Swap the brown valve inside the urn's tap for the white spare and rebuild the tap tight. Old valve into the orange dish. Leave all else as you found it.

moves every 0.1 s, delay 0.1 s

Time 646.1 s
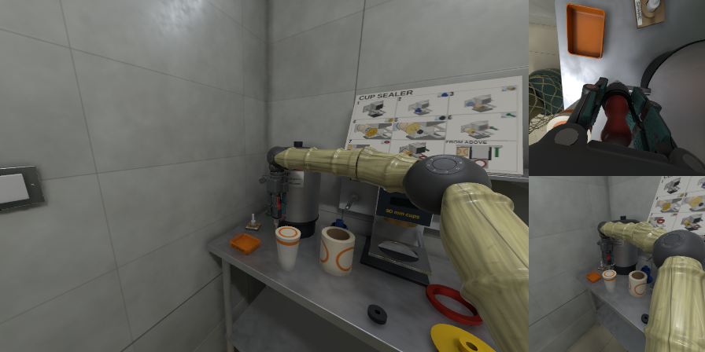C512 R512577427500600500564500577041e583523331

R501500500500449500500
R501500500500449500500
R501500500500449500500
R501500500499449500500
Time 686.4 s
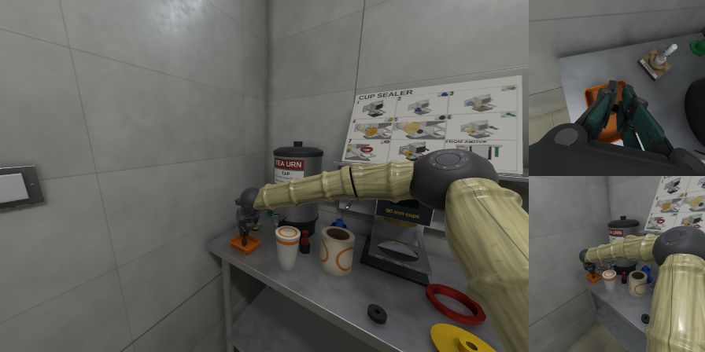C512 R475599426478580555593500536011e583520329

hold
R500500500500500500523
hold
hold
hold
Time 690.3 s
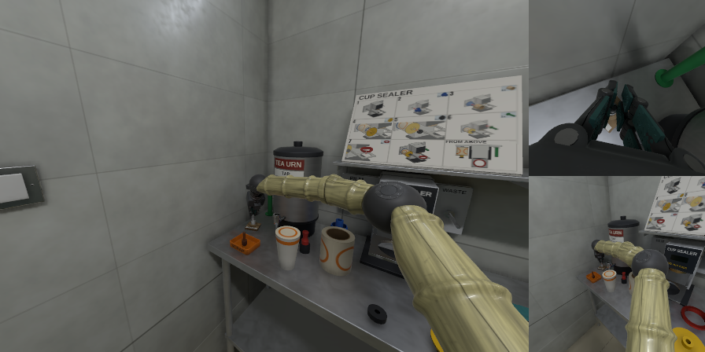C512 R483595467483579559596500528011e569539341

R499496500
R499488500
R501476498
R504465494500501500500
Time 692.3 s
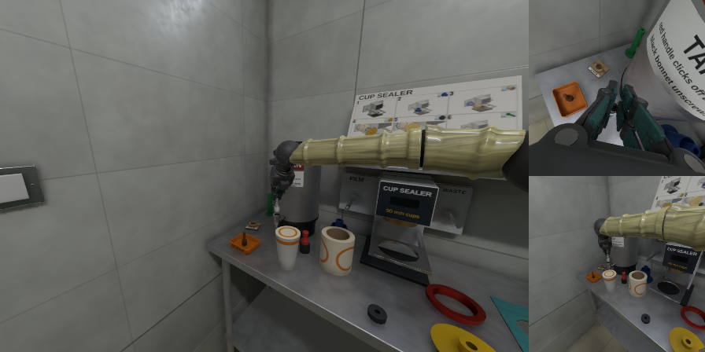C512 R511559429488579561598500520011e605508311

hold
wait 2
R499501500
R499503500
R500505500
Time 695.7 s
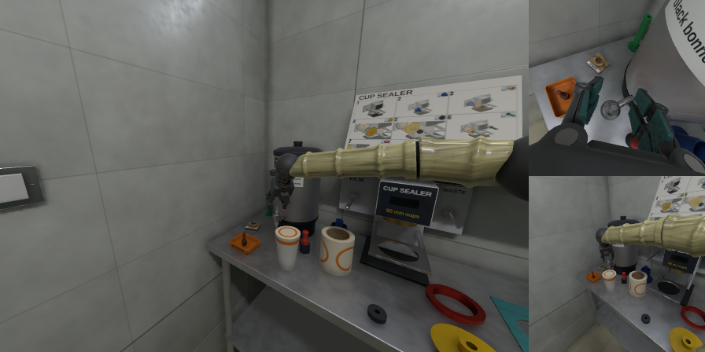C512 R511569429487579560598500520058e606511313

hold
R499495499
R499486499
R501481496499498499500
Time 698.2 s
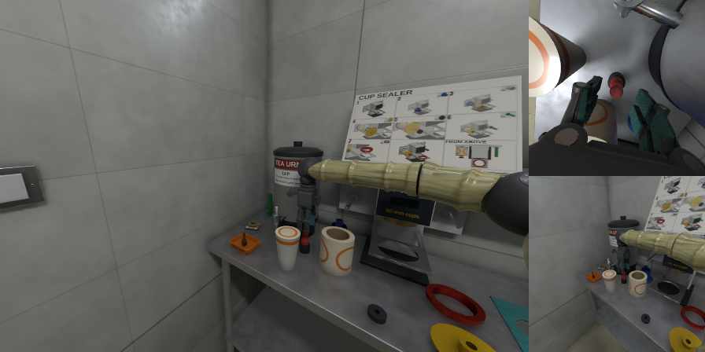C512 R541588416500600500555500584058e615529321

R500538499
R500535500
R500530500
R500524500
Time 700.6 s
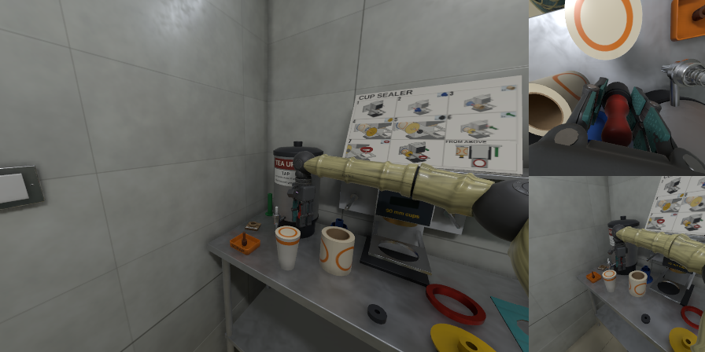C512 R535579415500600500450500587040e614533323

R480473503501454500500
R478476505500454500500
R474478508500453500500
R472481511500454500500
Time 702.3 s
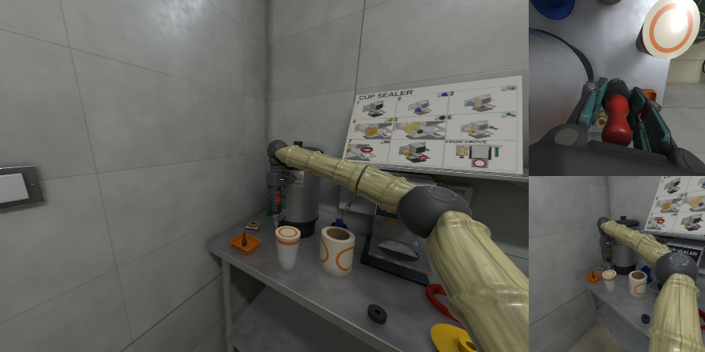C512 R512571427500600500420500440040e588540338

R500503500
R500505500
R500505500
R500504500
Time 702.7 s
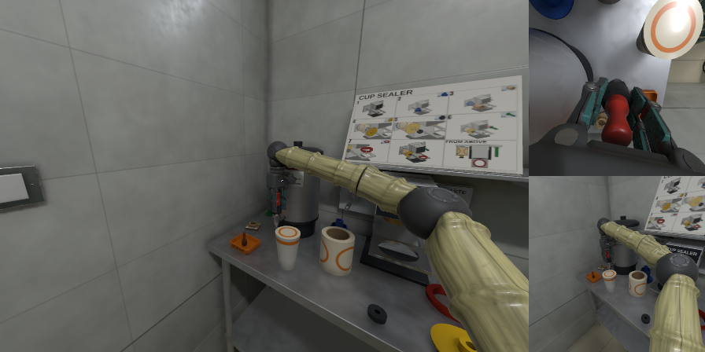C512 R512572427500600500420500440040e589541338

R500504500
R500505500
R500505500
R500505499
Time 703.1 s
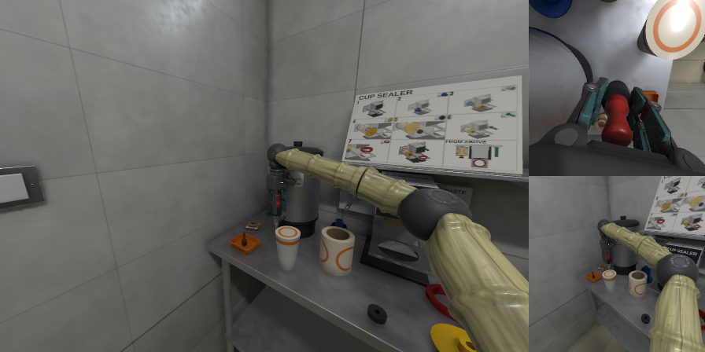C512 R512575427500600500420500440040e589542338

R500504499
R500498500
hold
hold
hold
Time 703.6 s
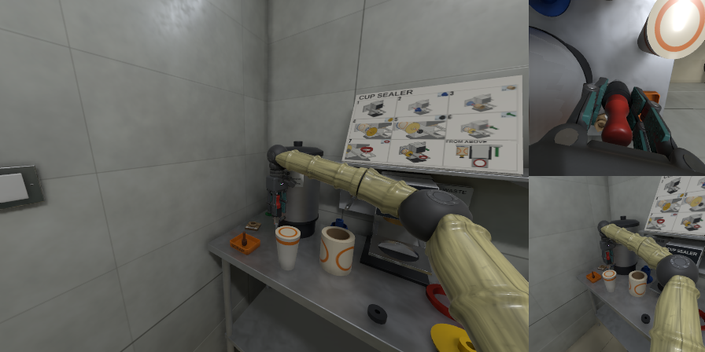C512 R512576427500600500420500440040e590542338

hold
hold
hold
R500501499
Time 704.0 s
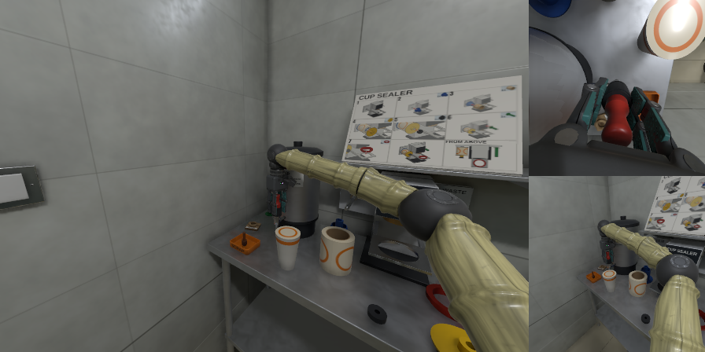C512 R512575427500600500420500440040e589542338

R500502499500503500500
R500502500500521499500
R500502500499541499500
R500501499500550500500
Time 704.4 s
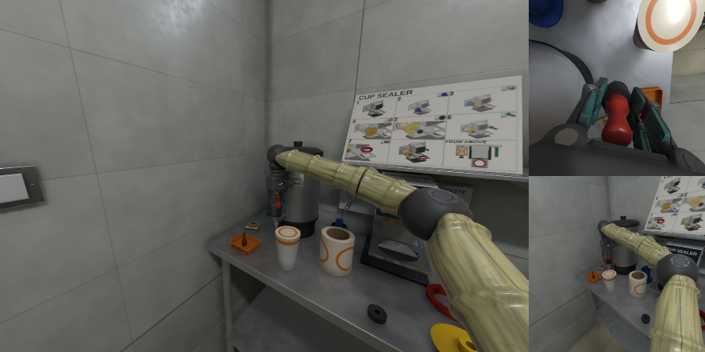C512 R512576427500600500409500458040e589542338

R500500499500551500500
R500500499500551500500
R500500499500552500500
R500500499500552499500
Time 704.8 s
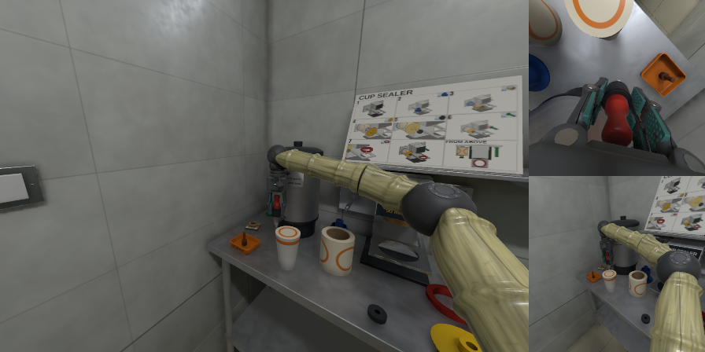C512 R512576427500600500405500533040e589538337

R500500499500552499500
R500500499500552500500
R500500499500551499500
R500500499500551499500
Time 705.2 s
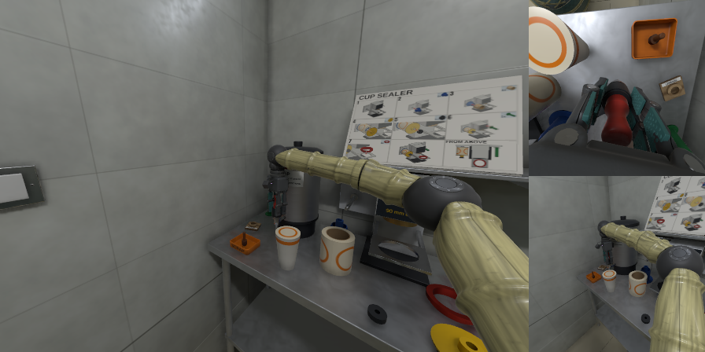C512 R512576427500600500456500590040e588534335

R500500499500551500500
R500499499500552499500
R500499499500552499500
R500499499500552500500
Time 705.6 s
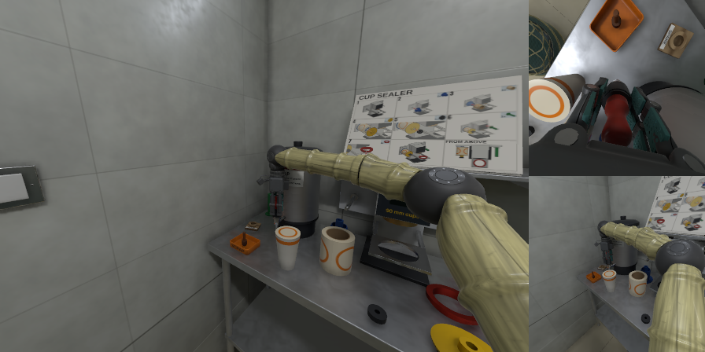C512 R512576427500600500530500595040e586529333

R500499499500552499500
R500498499500552499500
R500498499500552500500
R500498499500551499500e490484493
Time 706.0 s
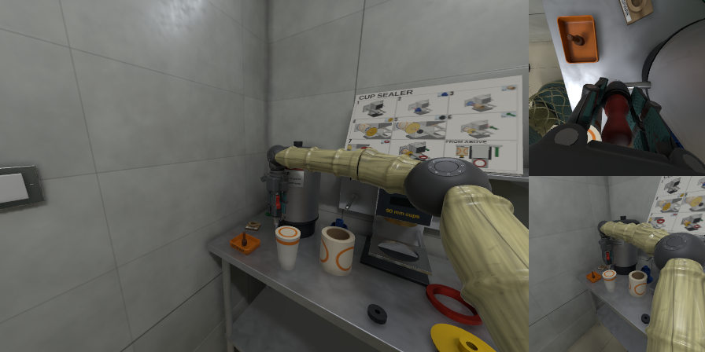C512 R512576427500600500588500547040e584524331

R500498499500548499500
R500498499500531499500
hold
hold
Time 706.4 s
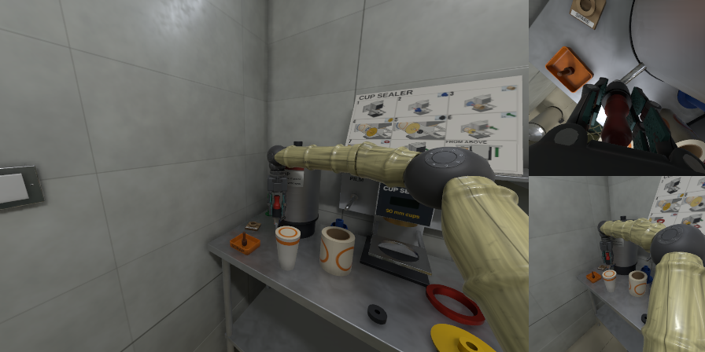C512 R512576427500600500600500493040e581519329

hold
R500499499500500500500
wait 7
R500499499500500500511
hold
hold
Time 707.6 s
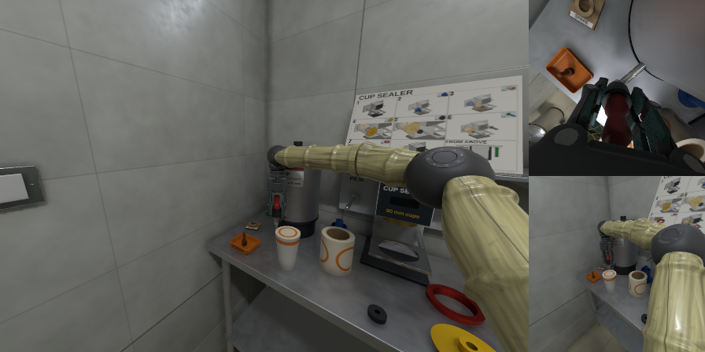C512 R512576427500600500600500493041e581519329

hold
R500501501500495500500
R500500500500476499500
R500498500499458499500
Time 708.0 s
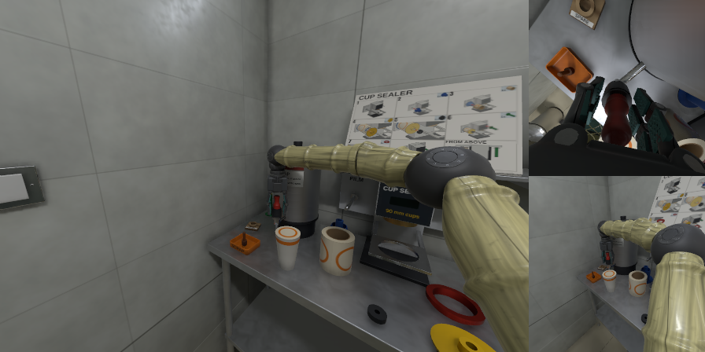C512 R512576427500600500600500496051e581519329

R500498500499450500500
R500500500500449501500
R500501499500448500500
R499500500500448500500
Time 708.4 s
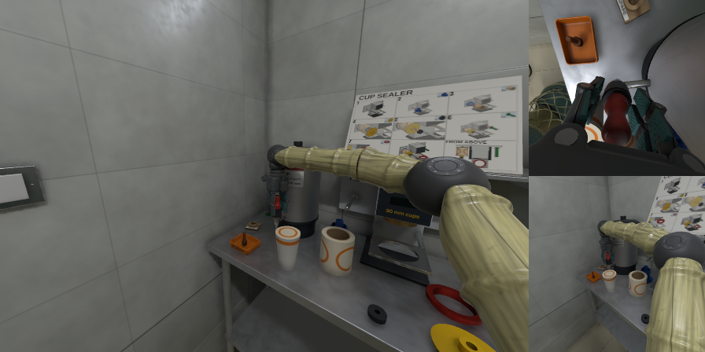C512 R512576427500600500580500560052e584524331

R499500500500448500500
R500500500500449500500
R500500500499449500500
R499499500499448500500
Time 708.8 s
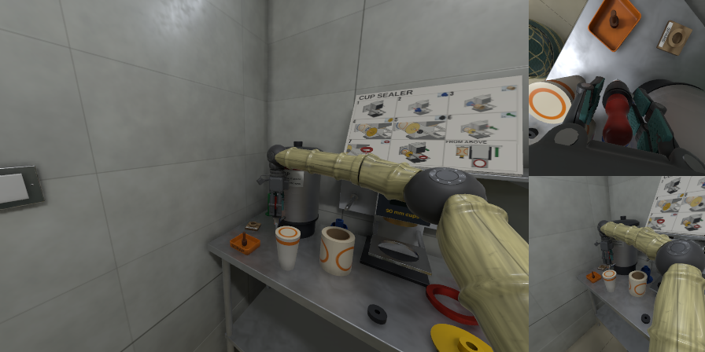C512 R512576427500600500515500599052e587530334

R499500500500448500500
R500500499500448500500
R500500500500449500500
R499500500500449500500
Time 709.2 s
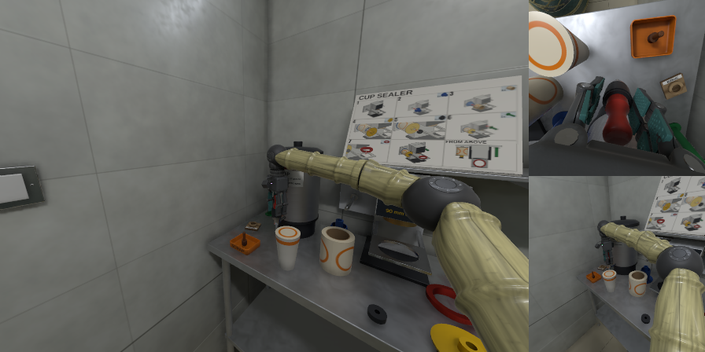C512 R512575427500600500442500581051e588535336

R500500500499448500500
R500499499499448500500
R499501500500448500500
R500500500500449500500
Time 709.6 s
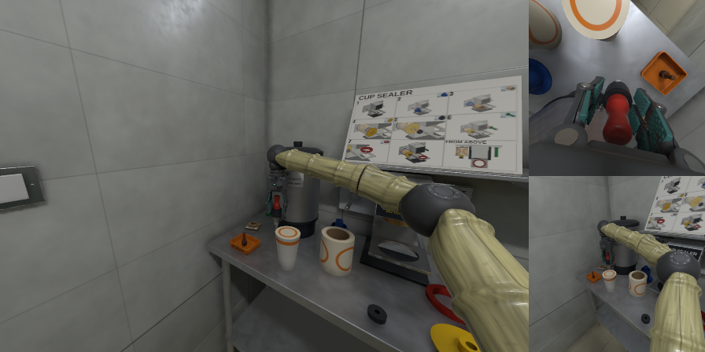C512 R512575427500600500402500518052e589539338

R500499500500449500500
R500500500500453500500
R500501500500472500500
R500500499500490500500
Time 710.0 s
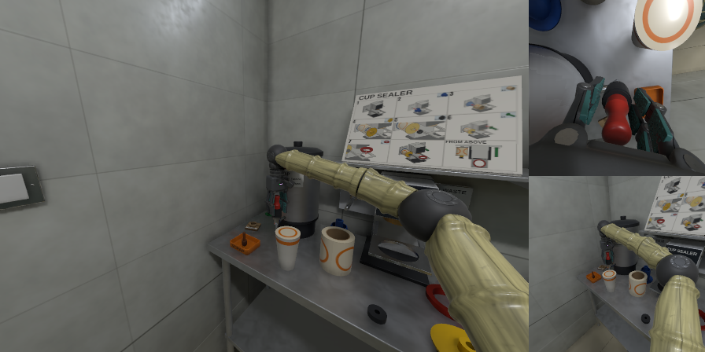C512 R512576427500600500415500447051e589543339

hold
hold
R500500500500501500482
hold
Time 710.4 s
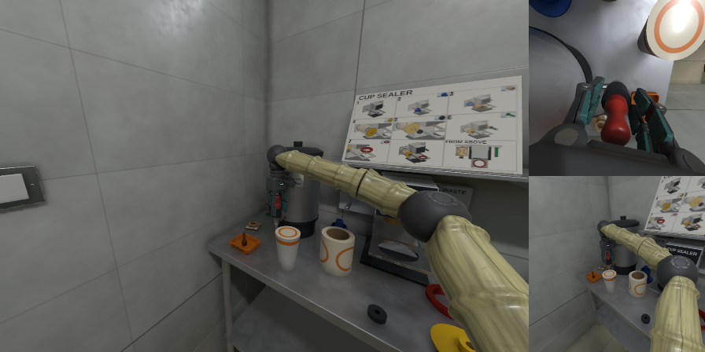C512 R512576427500600500421500439052e590543339

hold
hold
R499499500500505500500
R499499500500523500500
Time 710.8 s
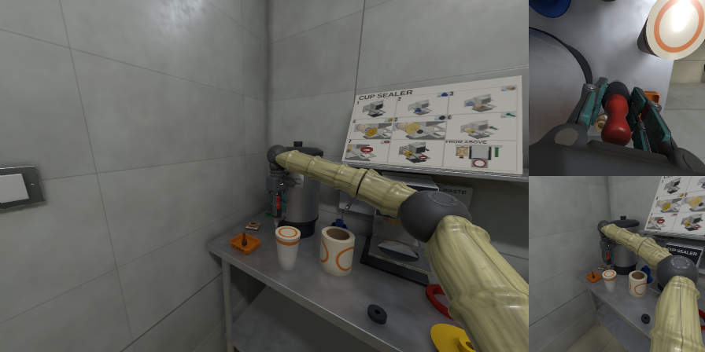C512 R512576427500600500420500440041e590543339

R500500500500541500490
R500500500500550500500
R500500500500552500500
R500500500500552500500
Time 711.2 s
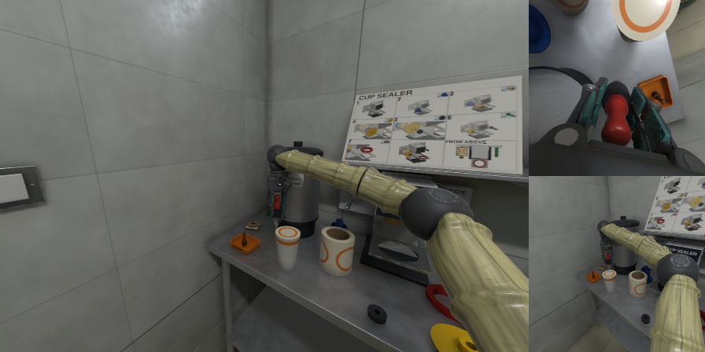C512 R512576427500600500401500487041e589541338

R500500500500552499500
R500500500500552499500
R501500500500551500500
R501500500500551499500
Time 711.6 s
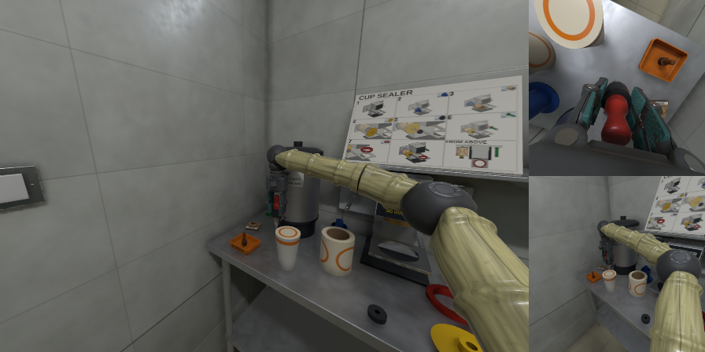C512 R512576427500600500420500560041e589537337

R501500500500552499500
R501500499500552499500
R501500499500552499500
R501500499500552499500e494485494
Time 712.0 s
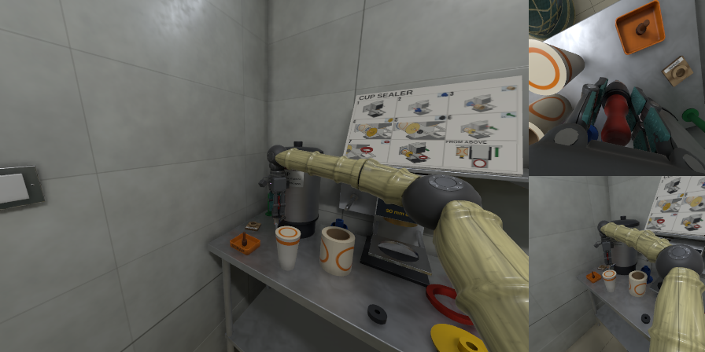C512 R512576427500600500484500599041e588533335

R501500499500551499500
R501500499500551499500
R501500499500552499500
R501500498499552499500
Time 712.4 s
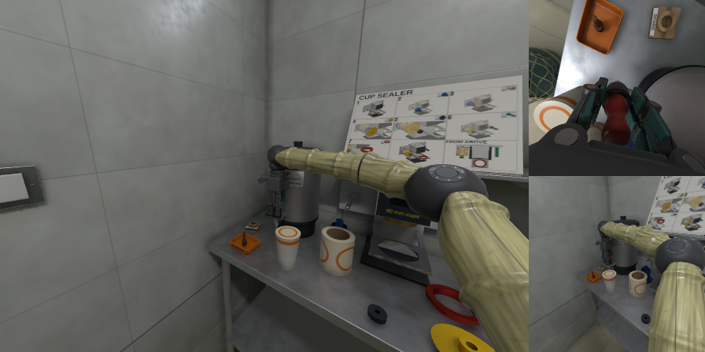C512 R512576427499600500558500582041e585527332

R501500498499552499500
R501500498500551499500
R501500498499546499500
R500500498499528499500
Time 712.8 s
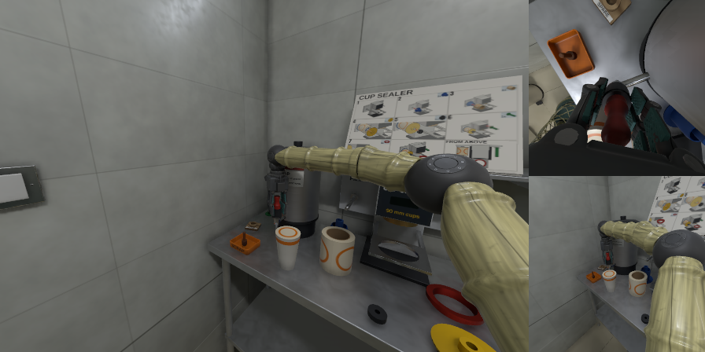C512 R512576427499600501598500518041e583522330

hold
hold
R500499500500500500500
hold
hold
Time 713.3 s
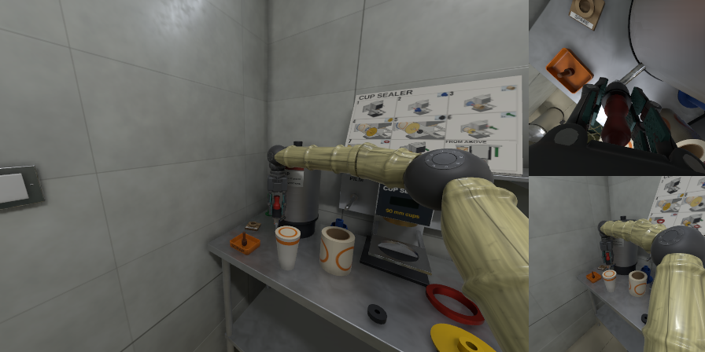C512 R512576428500600500600500493041e582520329

hold
hold
R500499499500500500511
hold
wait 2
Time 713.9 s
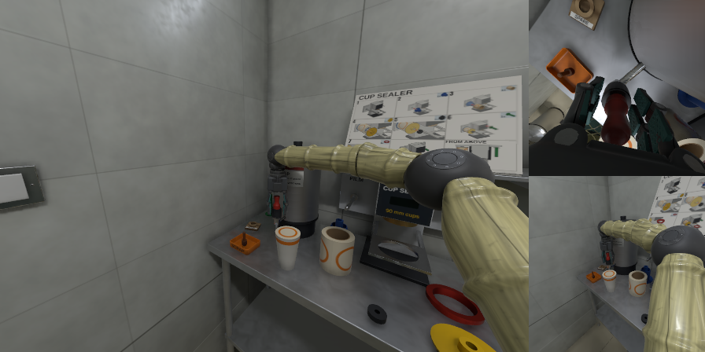C512 R512576427499600500600501493052e582520329

R499501500500490499500
R500500499500470499500
R500500499499454500500
R500500500499449500500
